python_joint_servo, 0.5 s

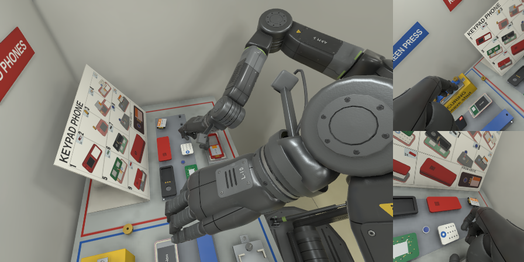R joints 109 43 -121 106 -124 76 -70, 531 -251 903, 3 1 -100, 79 -61 1, 29, tips 16 16 107, 16 77 108, 7 44 74, -10 40 66, -22 39 59. L joints 104 27 -67 99 68 -104 65, 501 79 1157, 0 0 -100, -100 0 0, 96, tips 15 12 123, 21 -106 124, 4 -106 125, -13 -107 122, -28 -104 102. Torso joints 274. Base. Camera 526 195 1470, -1 -67 -74, -100 4 -3
right.servo_j([1.896, 0.745, -2.107, 1.855, -2.156, 1.318, -1.220])
right.gripper.move(0.029)
right.move_thumb(0.016, 0.016, 0.107)
right.move_index(0.016, 0.077, 0.108)
right.move_middle(0.007, 0.044, 0.074)
right.move_ring(-0.010, 0.040, 0.066)
right.move_little(-0.022, 0.039, 0.059)
left.servo_j([1.818, 0.470, -1.164, 1.733, 1.193, -1.808, 1.136])
left.gripper.move(0.096)
left.move_thumb(0.015, 0.012, 0.123)
left.move_index(0.021, -0.106, 0.124)
left.move_middle(0.004, -0.106, 0.125)
left.move_ring(-0.013, -0.107, 0.122)
left.move_little(-0.028, -0.104, 0.102)
torso.move(0.274)
base.move(0.000, 0.000, 0.000)

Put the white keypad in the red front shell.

right.servo_j([1.889, 0.836, -2.163, 1.772, -2.190, 0.892, -1.748])
right.move_little(-0.021, 0.039, 0.059)
left.servo_j([1.820, 0.469, -1.163, 1.733, 1.195, -1.810, 1.135])
torso.move(0.273)
